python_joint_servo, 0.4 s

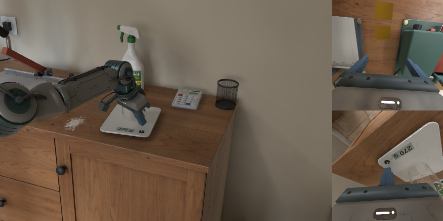R joints 15 41 70 32 -64 17, 598 -650 858, 39 -21 -90, 47 88 -1, 0. L joints 44 0 63 0 -107 0, 724 239 955, 0 0 -100, 0 100 0, 110. Torso joints 859. Camera -428 -1066 1444, 85 28 -44, 33 -94 4
right.servo_j([0.256, 0.724, 1.224, 0.562, -1.121, 0.291])
right.gripper.move(0.000)
left.servo_j([0.774, 0.000, 1.093, -0.001, -1.866, -0.001])
left.gripper.move(0.110)
torso.move(0.859)

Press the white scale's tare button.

right.servo_j([0.261, 0.713, 1.193, 0.568, -1.098, 0.275])
